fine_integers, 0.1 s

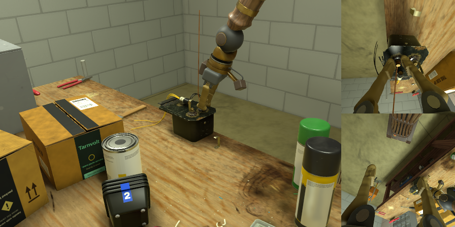R 363 20 379, 0 0 -100, 0 100 0, 100. L 563 300 102, 35 -6 -94, 15 99 0, 15. Camera 322 1119 468, 36 -83 -42, -93 -37 -6
36315,2024,37888,10,-31396,52,10000,56284,29955,10230,2047,27739,-420,1474

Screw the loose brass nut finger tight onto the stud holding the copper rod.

36280,2121,37871,14,-31411,36,10000,56295,30132,10266,982,27802,-191,1474
